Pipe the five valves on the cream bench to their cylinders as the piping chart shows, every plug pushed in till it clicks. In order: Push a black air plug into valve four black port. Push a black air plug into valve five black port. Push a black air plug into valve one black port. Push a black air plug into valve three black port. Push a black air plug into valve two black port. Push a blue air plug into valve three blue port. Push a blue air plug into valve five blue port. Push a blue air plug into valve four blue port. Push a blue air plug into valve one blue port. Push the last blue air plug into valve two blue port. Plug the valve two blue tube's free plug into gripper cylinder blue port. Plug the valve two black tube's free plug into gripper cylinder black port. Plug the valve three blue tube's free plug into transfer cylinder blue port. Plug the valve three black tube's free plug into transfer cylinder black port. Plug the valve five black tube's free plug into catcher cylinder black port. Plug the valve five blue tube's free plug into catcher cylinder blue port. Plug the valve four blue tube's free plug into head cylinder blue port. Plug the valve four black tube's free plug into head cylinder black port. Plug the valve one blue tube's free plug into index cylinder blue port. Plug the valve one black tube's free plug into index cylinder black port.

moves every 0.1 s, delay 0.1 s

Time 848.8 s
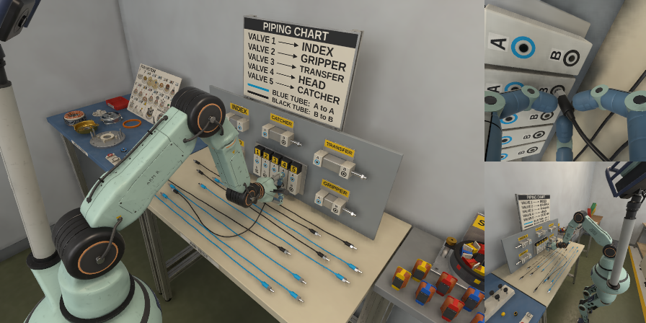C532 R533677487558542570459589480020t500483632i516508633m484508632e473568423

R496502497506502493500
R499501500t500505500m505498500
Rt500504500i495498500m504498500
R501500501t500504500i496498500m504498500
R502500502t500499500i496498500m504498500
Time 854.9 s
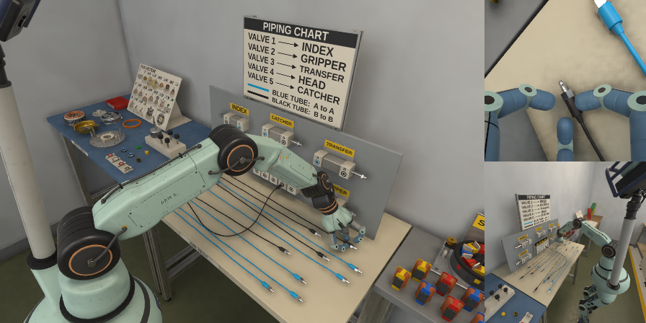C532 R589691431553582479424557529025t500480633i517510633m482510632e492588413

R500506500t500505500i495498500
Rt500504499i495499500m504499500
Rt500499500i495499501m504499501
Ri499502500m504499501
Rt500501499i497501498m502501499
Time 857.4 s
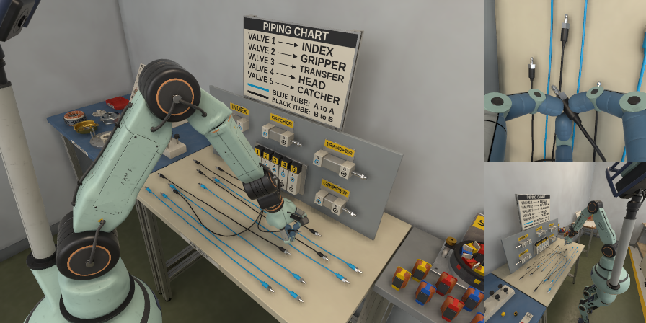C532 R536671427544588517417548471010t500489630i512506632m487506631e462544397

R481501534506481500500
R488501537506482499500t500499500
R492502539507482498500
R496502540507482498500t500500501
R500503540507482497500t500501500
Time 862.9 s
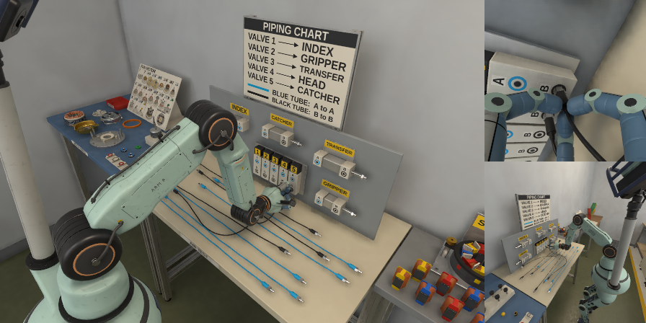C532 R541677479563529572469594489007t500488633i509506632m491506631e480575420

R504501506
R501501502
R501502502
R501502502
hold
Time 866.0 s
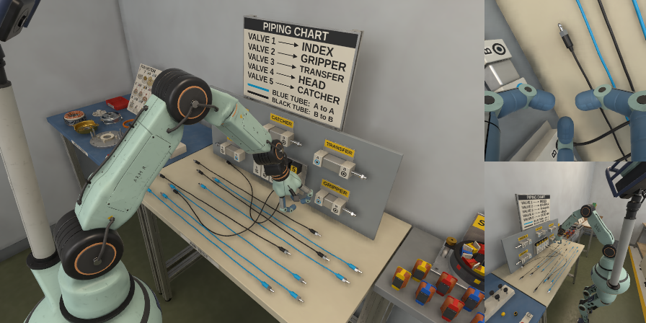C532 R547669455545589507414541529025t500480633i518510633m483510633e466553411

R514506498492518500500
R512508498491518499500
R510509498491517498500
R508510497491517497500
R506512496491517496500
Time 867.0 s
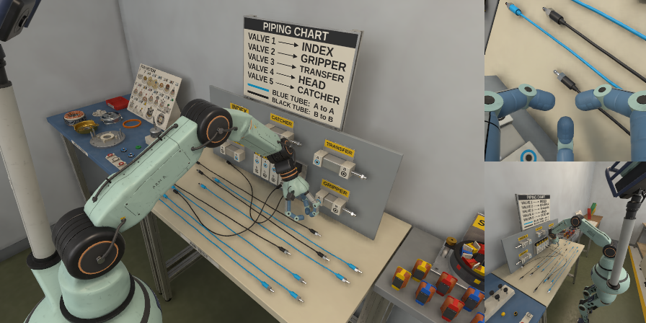C532 R555679450541582460441557557025t500480633i518510633m483510633e476577427

hold
R505510496
R511519491
R513522489
R512519490
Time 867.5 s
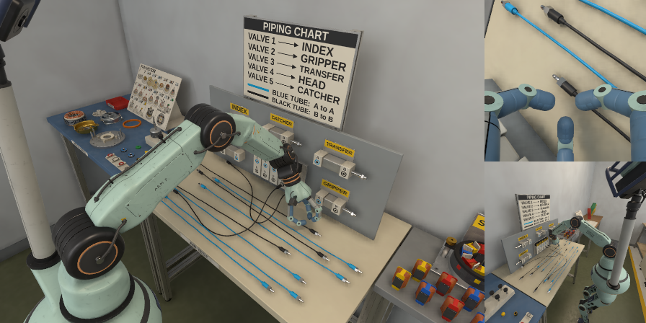C532 R558684447541582460441557557025t500480633i518510633m483510633e478580427

R508515492
R506513494
R503510497
R501509499t500505500i496498500m504497500
R500506500
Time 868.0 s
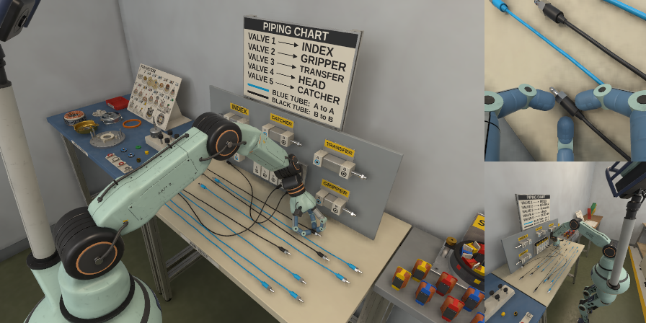C532 R561691444541582460441557557024t500480633i518509632m483510633e482586426

R501506499m505498500
Rt500504500i495499500m505498500
Rt500504500i495500500m505498500
Rt500501500i495500500m505498500
R501505500t500499500i495500500m500501500
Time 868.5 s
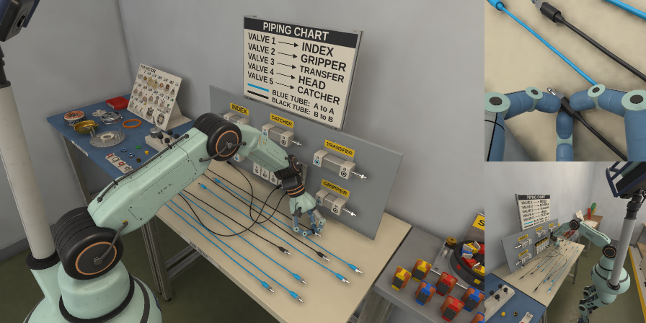C532 R561692444541582460441557557012t500486633i514505632m489506633e482586426

Ri495500500
Rt500502499i497501498m504499497
Rt500504499i495501497m506498497
Rt500504498
R501502500i494500496m507498496
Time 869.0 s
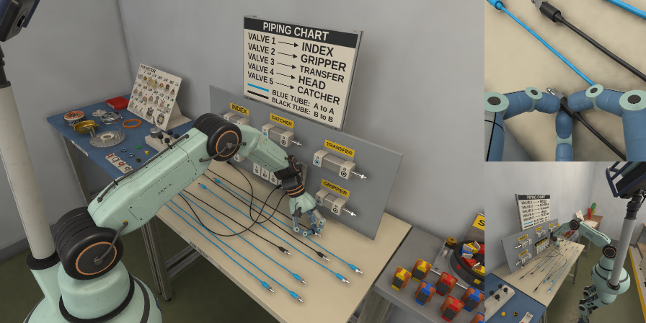C532 R561692444541582460441557557011t500486632i514504632m489505632e482586426

R500494500t500504498i493500497
R497484502500498499500
R490474505499492499500t500502500i494500498m506498497
R483472507498486499500t500500501i495500497m505498497
R475475511498483498500i495500497
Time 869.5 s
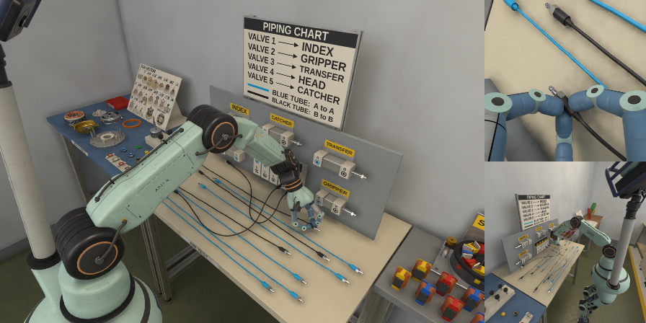C532 R559684446545581463437558551009t500489631i513505633m489505633e479580425

R469481514498482498500t500499500m505499497
R466485515498482499500
R465489515497482499500
R464492515497482499500
R464493515498482499500
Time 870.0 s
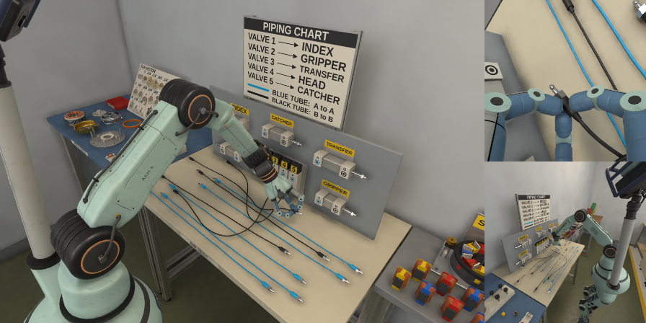C532 R542675453558578477426562525009t500488631i513506633m489504633e466563424

R464494517498482499500
R465495519498481499500
R467496521498482498500
R469496523498482498500t500501500i495499497m506499497
R470496525498481499500
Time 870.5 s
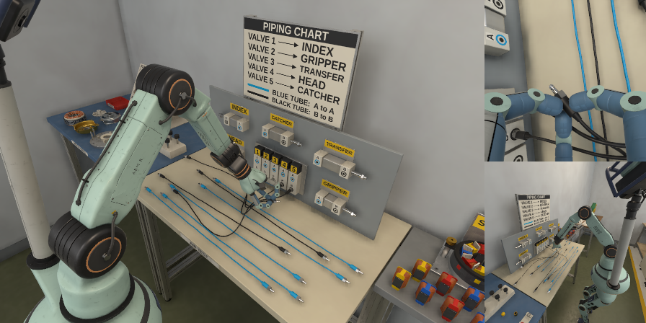C532 R523672464565576496424565496009t500488631i513506633m489504633e455554423

R471497527498481499500
R474498529498482499500i494499497
R476500531498482499500t500501500i493498496m507498496
R478500532498481498500
R479501532498481498500
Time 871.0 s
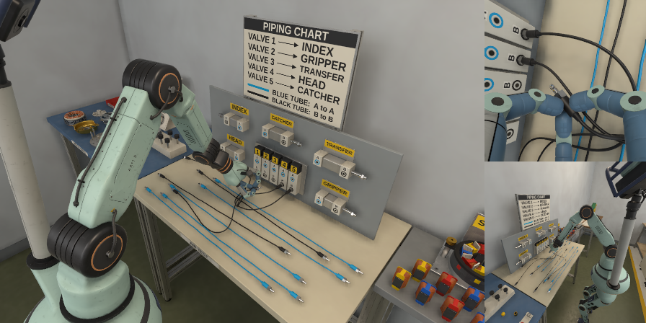C532 R509671480565574516432566468009t500489631i513506633m489504633e447552425

R482502534498481499500
R486503536498481499500
R495506535498482498500
R503508533498483498500
R510509527499487499500
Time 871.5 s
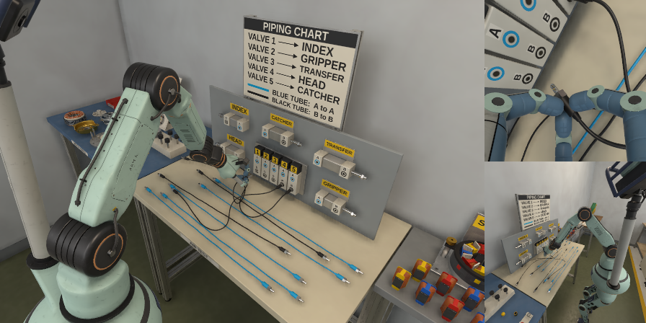C532 R502673499559573534450566444009t500489631i514506633m489504633e445555430

R514508519500492500500
R510505510
Ri494499497
Rt500499500m505500497
hold
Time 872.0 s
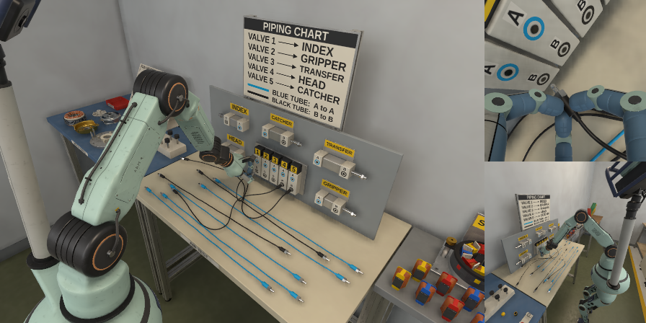C532 R506676507555573539456566439008t500489631i514506633m490504633e449560433

hold
R504502504500493500500t500499501i496500498m504500498
R506503507499488500500t500500501i495499498m505500498
R506502506499491501500m505499497
R505500505
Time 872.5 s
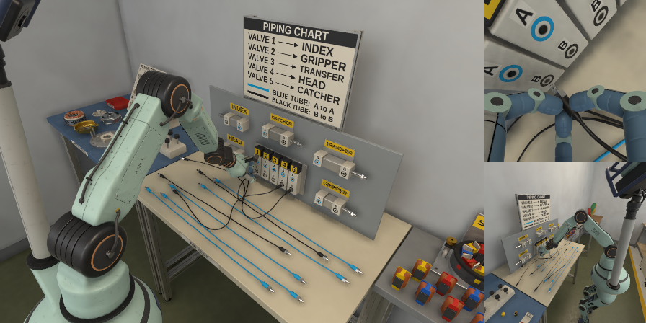C532 R507677508551574544463565434009t500488631i513506633m489504633e451561433

R504500504500499500500m505499497
R504500504t500501499i494499497m506499497
R505500504502500497500i494498496m506499496
R505500504505500495500t500501499i493498496m507498496
R504500505507499493500
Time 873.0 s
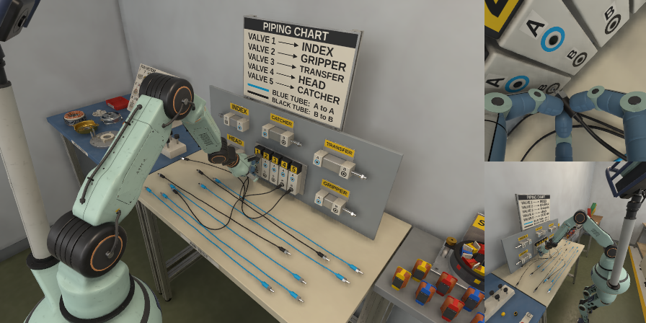C532 R509677510552572546465567434009t500489631i513506633m489504633e452562433

R504500505507499494500t500501500i493497496m508497495
R503500505505500496500t500502499i492496495m509497494
hold
hold
R502500502
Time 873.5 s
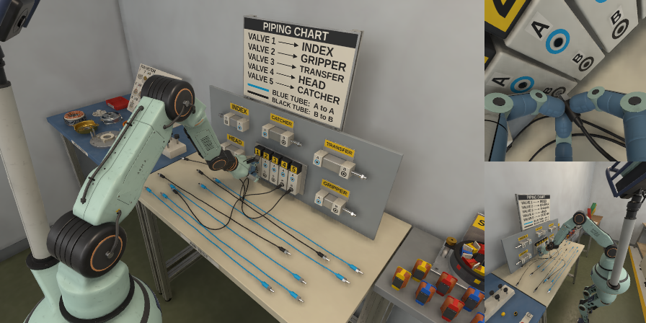C532 R510676512556564552471574440008t500490630i513507632m489504633e453564435

hold
hold
hold
hold
hold
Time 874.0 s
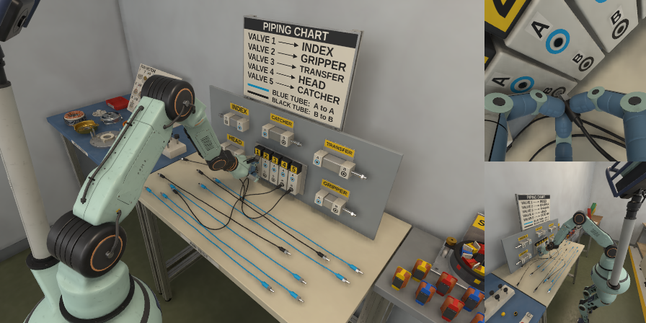C532 R510676512556564552471574440008t500490630i513507632m489504633e453564435

hold
Rm510497494
hold
Ri494497497m507498496
R501500501i498499499m502499499
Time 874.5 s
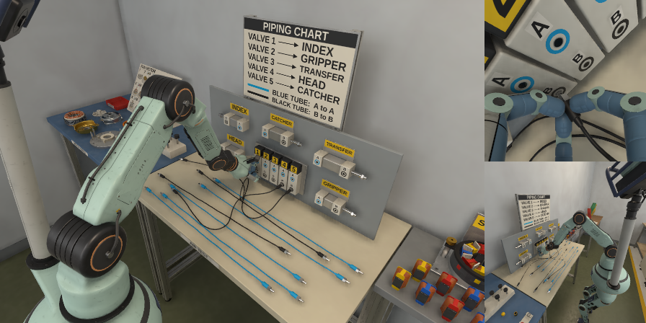C532 R510676512556564552471574440008t500490630i513507632m489504633e453564435

Rt500499500i501501500m499501500
R500501500503500497500t500496500i503502500m497502500
R499502498507501494500t500494501i504503500m496503500
R497503496510501493500
R495502494511501492500i501501500m496503500
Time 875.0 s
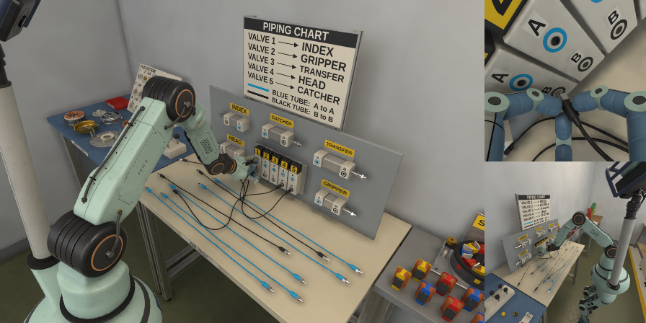C532 R510676511560557556475580445015t500486630i516509632m486506633e453565436

R495502494512501491500t500497501m498502500
R495502494512501490500t500497502m499502500
R495503494512501490500
R495503494511501492500t500504501i496498500m505498499
R498501497507501495500m505498500
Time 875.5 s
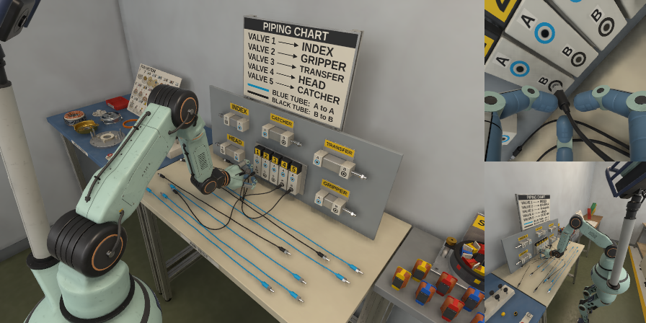C532 R508677508568534565488593464020t500482632i516509632m484509633e454572441

Ri496498500m505498500
R501500501t500504500i496498500m504498500
R501501501t500504500i496498500m505497500
R502501501i496498501
R503501503t500504501i496498500m505497500
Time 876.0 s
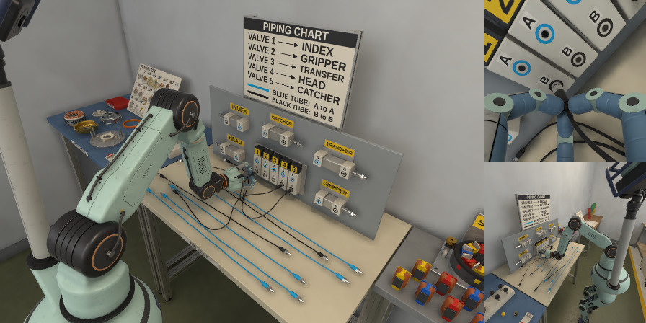C532 R507677508570529566491594468006t500490632i510506632m491505633e454575442

R505500506t500499501i500499500m501499499
R508500508t500505497i491494492m510494492
R511500510t500505497i490494492
R512500512t500502500i494496496m507495496
R512500512m506495497
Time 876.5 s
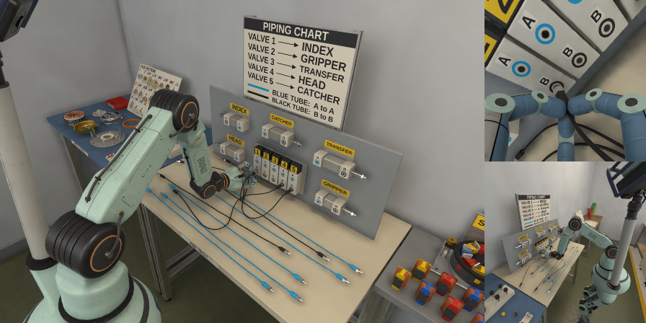C532 R508677509570529565490594468004t500492629i510507632m491506632e454576442

Ri494496498m506495498
R507501506
R504501503
R504501503
hold
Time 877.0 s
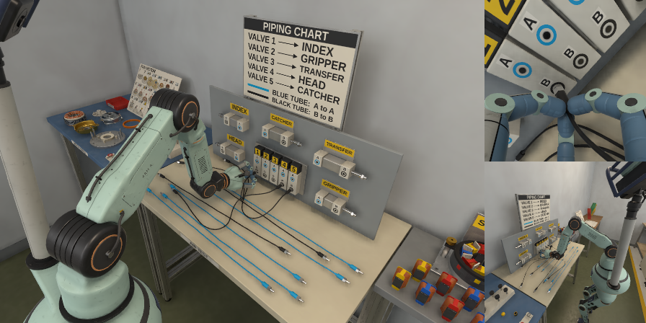C532 R508677509570529565491594468004t500492630i510506632m492506632e454575442

R505501504
hold
hold
hold
hold
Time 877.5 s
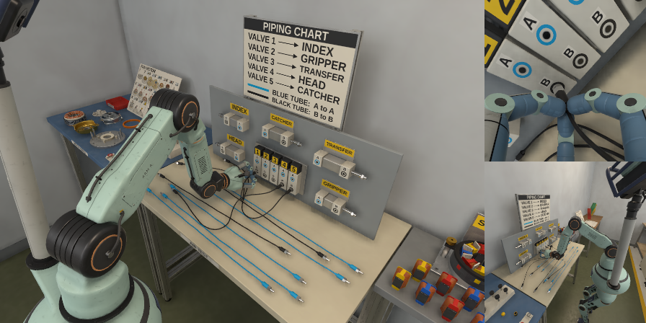C532 R508677509570529566491594468004t500491630i509506632m492506632e454575442

hold
hold
hold
hold
hold
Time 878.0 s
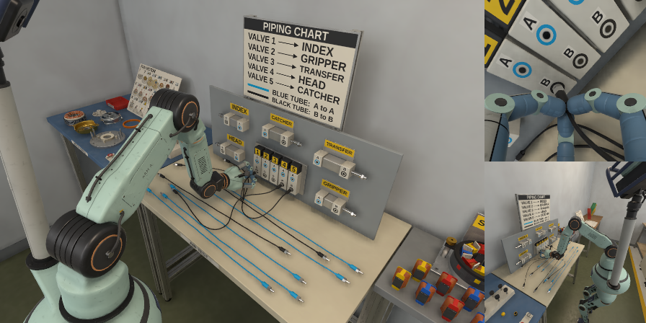C532 R508677509570529566491594468004t500491630i509506632m492506632e454575442

R503501503t500501500i495497497m505496497
R502501501t500497501i500499498m500499498
R501501500t500492502i505503500m495502500
R500501499t500491502i507504500m492504500
R499500498501499500500t500491503i506504501m493505501
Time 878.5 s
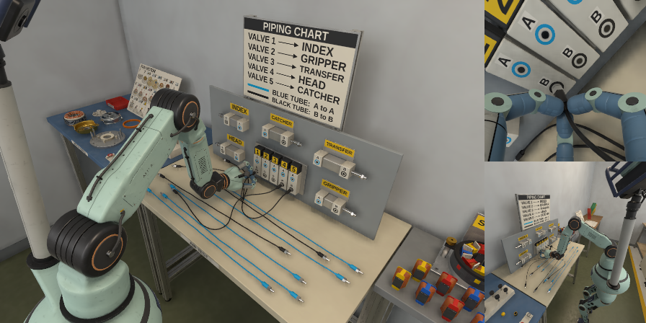C532 R508677509570529565490594468009t500488630i512506632m490506632e454575442

R498499498t500502502i496498501m503498501
R498499499500500500500i496498501m504498501
R500499500t500506500i495498500
R501500501t500505500i495497500m505497500
Rt500505500i495497500m505497500
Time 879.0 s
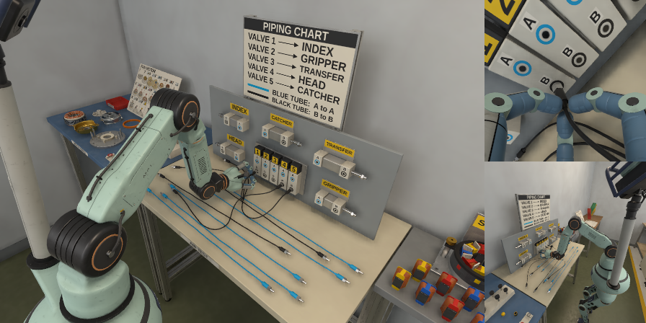C532 R508677508569529566491595469009t500488633i511506633m489506633e454575442

R501500502t500500499i495497500m505497500
R502500503t500501499i498499498m502499498
R505500505t500508495i490494492m510494492
R507500507t500514491i482490484m517490484
R510500509t500517488i478487478m522487478
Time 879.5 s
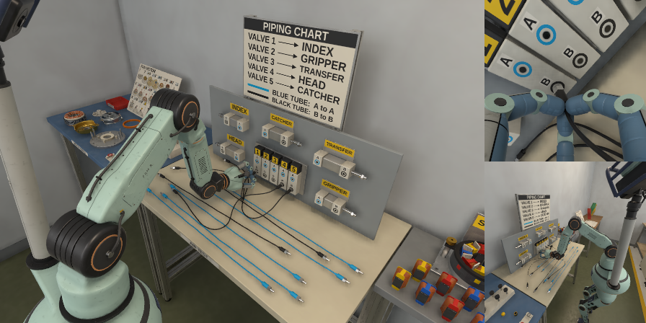C532 R508676509569529566491595469003t500491631i508505633m492505632e454575442

R512501512m522487479
R511501510i478486479
hold
R506502506
R502502501
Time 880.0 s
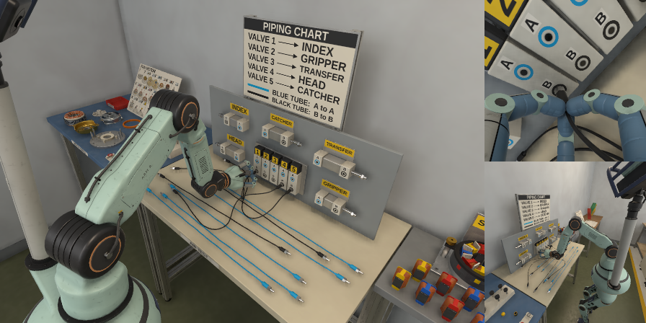C532 R509676510569529566491594469003t500491631i508506632m492506632e455576442

R501502501
R502502501
hold
hold
R501501500t500514489i481488481m519488481
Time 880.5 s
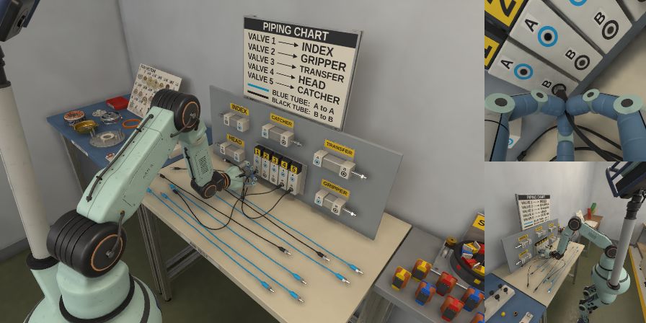C532 R509676509569528566491595469002t500491632i508505633m492505633e455576442

R499500498t500505495i491494490m509494490
R498500497t500493500i505502498m495502498
R497499497t500489501i510506500m490506500
R494491495498500500500t500488502i511507501m489507501
R491482494495499500500t500494501m492505502
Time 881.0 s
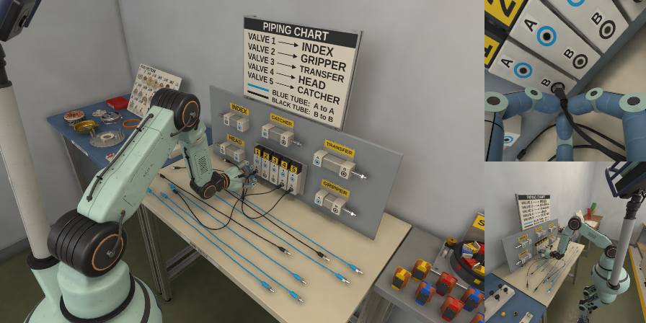C532 R508676508569529566491594468015t500483632i513507631m487507631e454575442

R483480494490496501500t500499500i503502501m497502501
R475483495485494501500
R469486499483492501500i499500500m501500500
R467491503483491502500
R467495505484490503500
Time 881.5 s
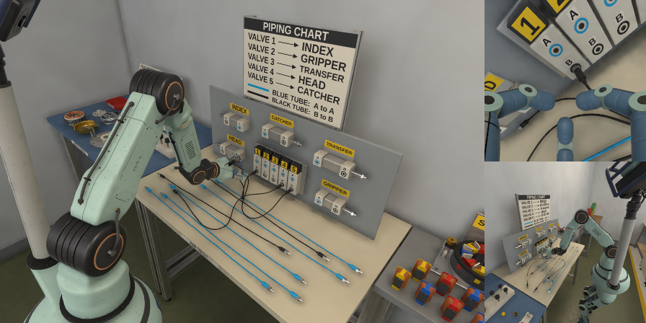C532 R495667506562545564494585447025t500480633i518511633m482510633e447560435

R467497506485488503500
R466498507485487503500
R467499507486487503500
R467500507487486503500
R467500507488485504500
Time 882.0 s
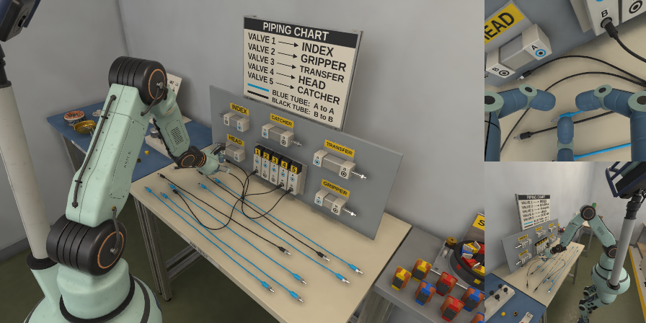C532 R477667509546564561506567426024t500480633i517510633m483510633e439551429

R467500507489485505500
R467500508490485505500
R468501507490484505500
R469501507491483505500
R468501506493483506500
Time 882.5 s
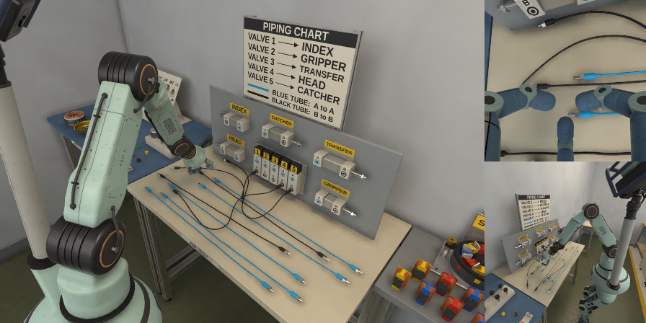C532 R458668513523579557524552418024t500480633i517510633m483510633e435548426

R469501506493483506500
R469501506494483506500
R469500508495482507500
R469501508497482507500
R470502508497482508500
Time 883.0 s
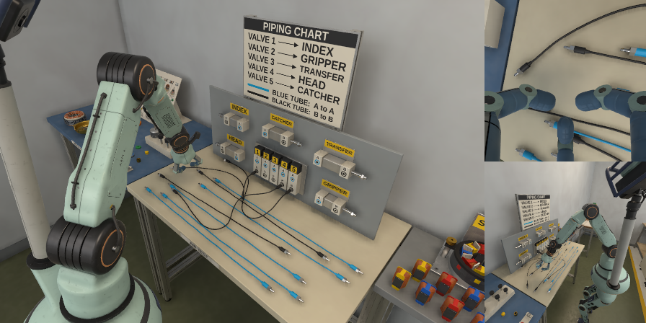C532 R440669516496586551545547424024t500480633i517510633m483510633e433548427

R471503507498483508500
R472505506498483508500
R472508507499482508500
R474512508500483509500
R478519508500485509500
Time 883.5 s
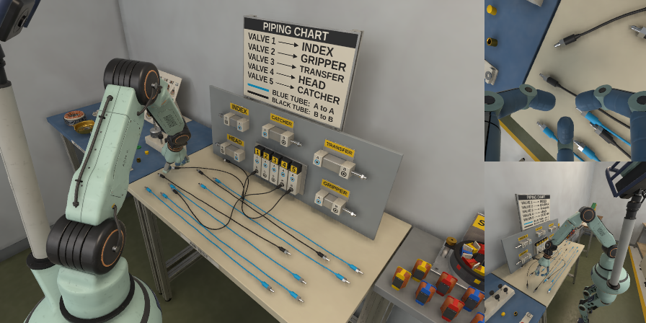C532 R423672519469585542560552439024t500480633i517510633m483510633e434553433

R484523508500488508500
R492516506
R497506502500498502500
hold
hold
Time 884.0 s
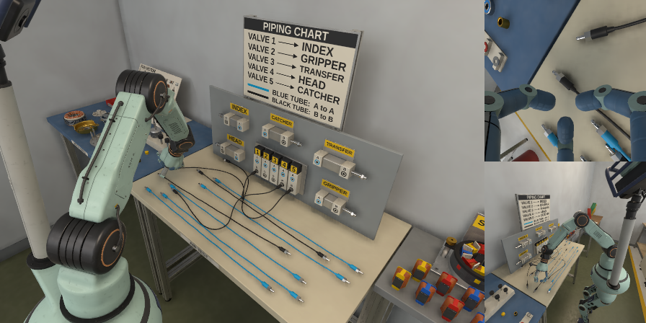C532 R417679521456582536563557448024t500480633i517510633m483510633e435562441

R494510503500501500500
R487520506501502500500
R485523509501502500500
R488519509
R491516507
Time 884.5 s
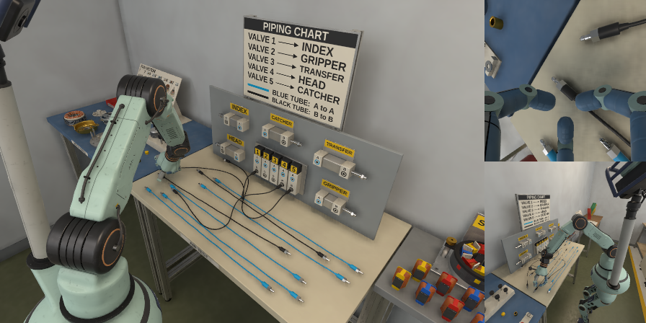C532 R412686524456582537562557447024t500480633i517510633m483510633e434567445

R494513505
R497510503
R499508501t500505500i496497500m504497500
R500506500
R499507501i496498500
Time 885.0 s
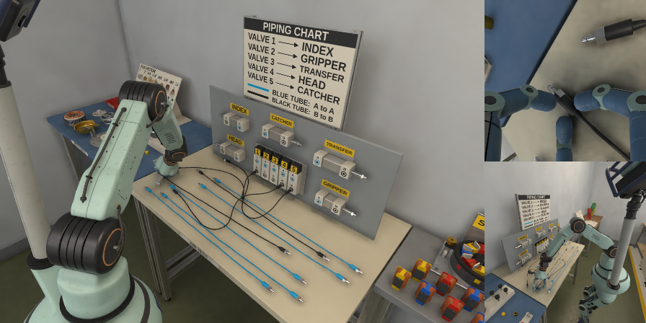C532 R410691526456582538562558447020t500482633i516508632m484507632e432572448

Rt500504500i495499500m505500500
Rt500499500m505501501
R499505501i500502501m505501501
Rm505500501
Rt500501499i497501499m502502499
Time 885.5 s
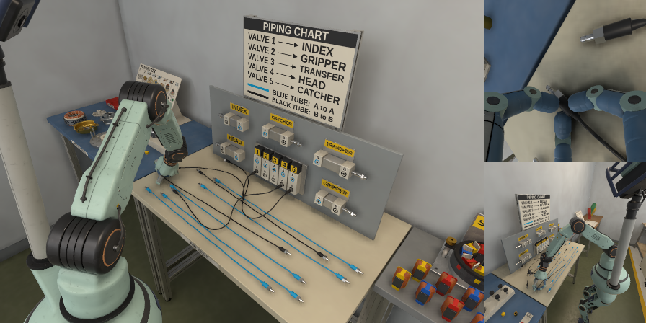C532 R410692526457582538562557447012t500484632i513505632m488504632e432572449

Rt500504498i494500497m504501497
Rt500505498i493499497m504501497
hold
R499503500t500502499m506500497
R501494499
